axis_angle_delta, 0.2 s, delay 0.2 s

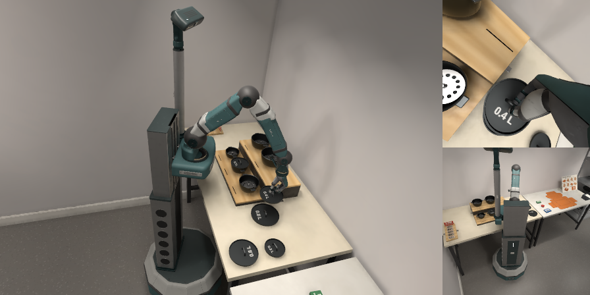R 482 -31 146, -53 -17 -83, 80 22 -55, 0, tips 15 43 123, 16 58 125, 7 45 63. Base. Camera 256 -1121 1151, -5 82 -57, 99 11 7

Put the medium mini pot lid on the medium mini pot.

position: -6.7 7.7 2.5; rotation: 0.89 0.24 0.38 0.8; gripper: 0.0; thumb: 0.1 0.7 -0.2; index: 0.1 -1.0 -0.3; middle: 0.0 0.0 0.0
base: 0.0 0.0 0.0
